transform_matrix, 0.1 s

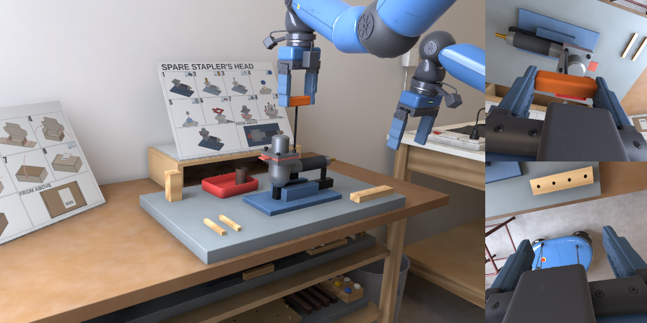R 490 -165 203, 20 -1 -98, -3 -100 0, 94. L 650 57 295, 0 0 -100, -7 100 0, 75. Base. Camera -100 740 419, 79 -56 -27, -57 -82 2
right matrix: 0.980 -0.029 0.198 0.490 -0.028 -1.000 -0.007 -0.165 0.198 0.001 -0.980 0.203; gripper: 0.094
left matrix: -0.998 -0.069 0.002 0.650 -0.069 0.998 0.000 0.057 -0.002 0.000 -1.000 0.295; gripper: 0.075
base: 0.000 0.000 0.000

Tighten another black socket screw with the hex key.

right matrix: 0.980 -0.029 0.199 0.490 -0.028 -1.000 -0.007 -0.165 0.199 0.001 -0.980 0.203
left matrix: -0.870 -0.492 0.001 0.648 -0.492 0.870 0.001 0.057 -0.001 0.000 -1.000 0.296; gripper: 0.066
